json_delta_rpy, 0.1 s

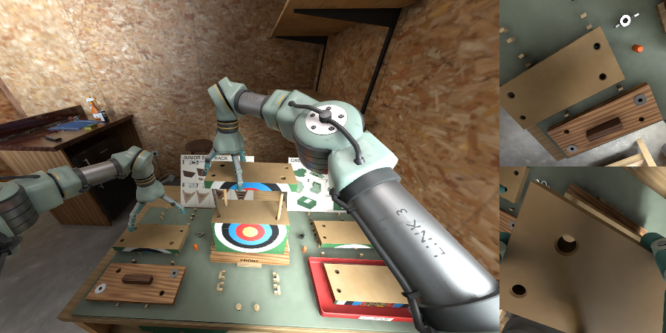R 573 88 401, -1 0 -100, 0 -100 0, 135, tips 0 -80 145, 65 34 148, -65 34 148. L 568 386 209, 0 0 -100, 0 -100 0, 142, tips 0 101 134, 88 -50 134, -86 -50 134. Base. Camera 118 8 714, 85 3 -53, 4 -100 0

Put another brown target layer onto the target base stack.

{"right": {"grip": 0.84}, "left": {"position": {"x": -0.1, "y": 3.1, "z": -18.2}}}
